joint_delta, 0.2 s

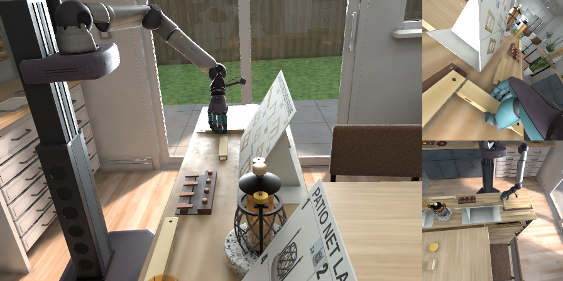R joints -54 95 -49 72 31 51 112, 533 87 15, 3 -2 -100, -8 -100 2, 30, tips 15 24 124, 21 69 125, 4 69 125, -13 69 121, -27 67 110. Torso joints 917. Base. Camera 518 -1178 552, -3 91 -42, 100 0 -7

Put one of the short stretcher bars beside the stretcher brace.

R509504497483498507502485t501526492i499484496m501492498r500498500l500500500 B500500500
